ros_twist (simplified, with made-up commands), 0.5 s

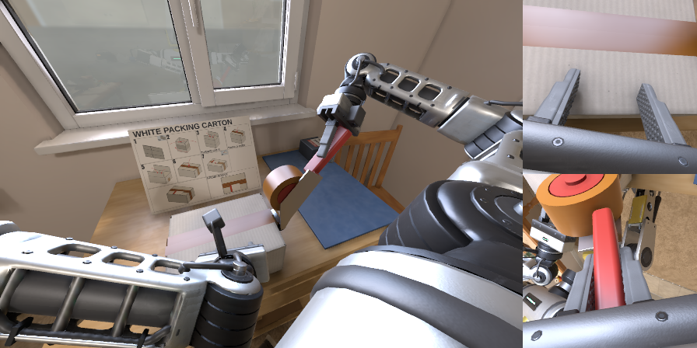R 262 -402 291, -18 66 -73, -30 -74 -60, 22. L 290 -146 140, 59 -37 -72, -53 -85 0, 60. Base. Head -42 38. Camera 104 -57 506, 59 -53 -62, -67 -74 0

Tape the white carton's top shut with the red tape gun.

right_twist: {linear: {x: -0.024, y: -0.065, z: 0.022}, angular: {x: 0.08, y: -0.03, z: 0.00}}
right_gripper: {position: 0.000}
left_twist: {linear: {x: 0.000, y: 0.000, z: 0.000}, angular: {x: 0.00, y: 0.00, z: 0.00}}
left_gripper: {position: 0.060}
cmd_vel: {linear: {x: 0.000, y: 0.000}, angular: {z: 0.000}}
head: {pan: 0.00, tilt: 0.00}
